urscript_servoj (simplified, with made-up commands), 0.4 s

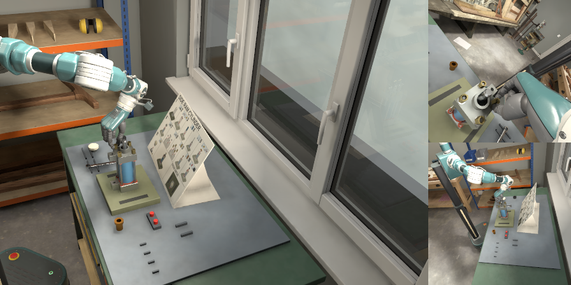R joints -49 93 16 99 107 -92 -154, 249 -446 1005, -4 3 -100, -94 33 4, 1, tips 15 36 125, 17 59 126, 6 45 69, -10 42 62, -21 41 56. Torso joints 868. Base. Camera -837 -1258 1920, 77 30 -56, 40 -92 6
servoj([-0.8597, 1.6316, 0.2870, 1.7321, 1.8592, -1.6047, -2.6914])
rq_move(252)
set_thumb([0.015, 0.036, 0.125])
set_index([0.017, 0.059, 0.126])
set_middle([0.006, 0.045, 0.069])
set_ring([-0.010, 0.042, 0.062])
set_little([-0.021, 0.041, 0.056])
set_torso([0.868])
set_base([0.000, 0.000, 0.0000])

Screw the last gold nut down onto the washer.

rq_move(233)
set_thumb([0.016, 0.031, 0.124])
set_index([0.017, 0.063, 0.125])
set_little([-0.022, 0.041, 0.056])
